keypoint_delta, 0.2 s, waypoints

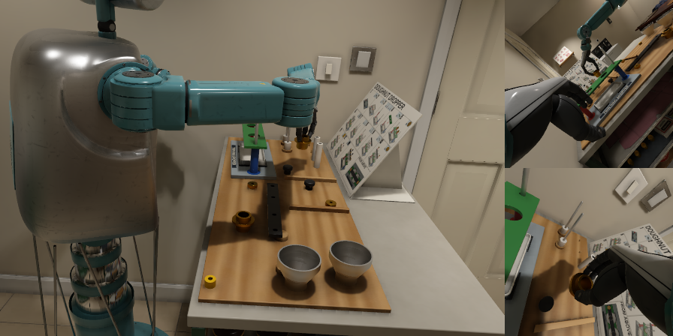R 184 399 1169, 0 100 -1, 51 1 86, 35, tips 15 21 125, 21 70 126, 4 71 125. L -182 390 1316, 41 91 -11, -88 42 22, 54, tips 15 -12 125, 21 -81 126, 4 -82 125. Base. Camera 532, 3 41 91, 100 -7 0

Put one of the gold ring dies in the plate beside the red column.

R464482535511500514491499492t502520495i499488497m501493498 L500500500495502501503498499t500500500i500500500m500500500 B500500500
